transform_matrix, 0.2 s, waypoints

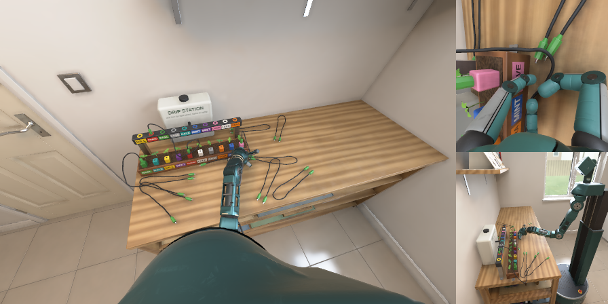R 611 -226 13, 55 -33 -77, -66 40 -64, 10, tips 0 0 153, 17 10 113, -17 10 113. Base. Camera 104 -19 708, 62 -15 -77, -24 -97 0
matrix: -0.515 -0.660 0.547 0.611 -0.857 0.395 -0.330 -0.226 0.002 -0.639 -0.769 0.013; gripper: 0.010; thumb: 0.000 0.000 0.153; index: 0.017 0.010 0.113; middle: -0.017 0.010 0.113
base: 0.000 0.000 0.000

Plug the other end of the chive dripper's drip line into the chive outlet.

matrix: -0.514 -0.660 0.548 0.612 -0.858 0.396 -0.328 -0.176 -0.001 -0.639 -0.770 0.011; gripper: 0.011; thumb: 0.000 0.000 0.152
base: 0.000 0.000 -0.001
